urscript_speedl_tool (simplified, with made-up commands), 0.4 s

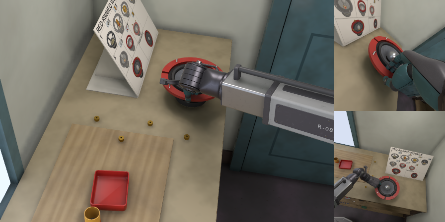R 137 958 1063, 2 100 9, 19 -9 98, 19, tips 15 35 121, 24 69 123, 6 69 122, -9 30 73, -17 31 64. Base. Camera 1059, 5 70 72, 100 -7 0

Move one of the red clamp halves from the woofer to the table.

speedl(in_tool([0.000, 0.005, -0.009, 0.00, 0.00, 0.00]), a=5)
rq_move(243)
set_thumb([0.000, 0.000, 0.000])
set_index([0.000, 0.000, 0.000])
set_middle([0.000, 0.000, 0.000])
set_ring([0.001, -0.004, -0.012])
set_little([0.001, 0.000, -0.008])
set_base([0.000, 0.000, 0.000])
